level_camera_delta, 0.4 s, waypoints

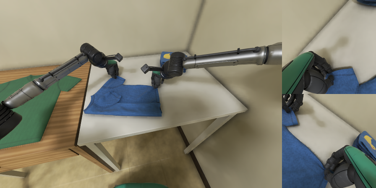R 74 393 413, -7 100 -2, -15 1 99, 2, tips 16 43 120, 21 58 123, 4 63 124, -13 62 122, -28 64 110. L -150 392 494, 6 100 -2, -15 -1 -99, 2, tips 17 -44 120, 21 -59 124, 4 -63 124, -13 -62 122, -28 -64 109. Base. Head 0 34. Camera 406, 0 74 68, 100 0 0

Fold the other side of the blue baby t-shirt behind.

R500502495500500500498t500505499i499494499m500494500r500495500l500496500 L499503495500500500498t500494498i500506498m500504499r500505500l500504500 B500500500
